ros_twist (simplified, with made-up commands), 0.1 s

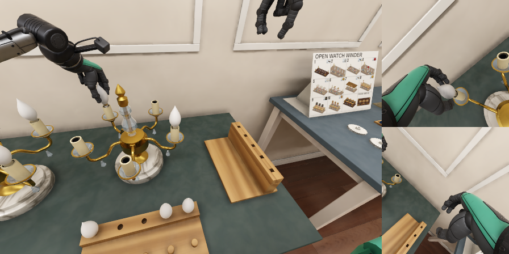R 536 -329 465, 1 1 -100, 98 20 1, 44, tips 15 17 124, 24 76 125, 6 76 125, -10 40 66, -21 39 60. L 680 150 253, -3 -2 -100, -99 13 3, 39, tips 14 -20 124, 23 -74 125, 6 -73 125, -9 -41 57, -22 -41 52. Base. Head -14 32. Camera 154 -22 519, 73 -21 -65, -24 -97 4

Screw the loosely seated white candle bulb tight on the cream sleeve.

right_twist: {linear: {x: 0.000, y: 0.000, z: 0.000}, angular: {x: 0.00, y: 0.00, z: 0.00}}
right_gripper: {position: 0.044}
right_thumb: {thumb_x: 0.000, thumb_y: 0.000, thumb_z: 0.000}
right_index: {index_x: 0.000, index_y: 0.000, index_z: 0.000}
right_middle: {middle_x: 0.000, middle_y: 0.000, middle_z: 0.000}
right_ring: {ring_x: 0.000, ring_y: 0.000, ring_z: 0.000}
right_little: {little_x: 0.000, little_y: 0.000, little_z: 0.000}
left_twist: {linear: {x: 0.002, y: 0.007, z: 0.006}, angular: {x: 0.04, y: 0.08, z: 1.95}}
left_gripper: {position: 0.040}
left_thumb: {thumb_x: 0.000, thumb_y: 0.000, thumb_z: 0.000}
left_index: {index_x: 0.000, index_y: 0.000, index_z: 0.000}
left_middle: {middle_x: 0.000, middle_y: 0.000, middle_z: 0.000}
left_ring: {ring_x: -0.010, ring_y: -0.009, ring_z: 0.015}
left_little: {little_x: 0.010, little_y: 0.010, little_z: 0.051}
cmd_vel: {linear: {x: 0.000, y: 0.000}, angular: {z: 0.00}}
head: {pan: 0.00, tilt: 0.00}
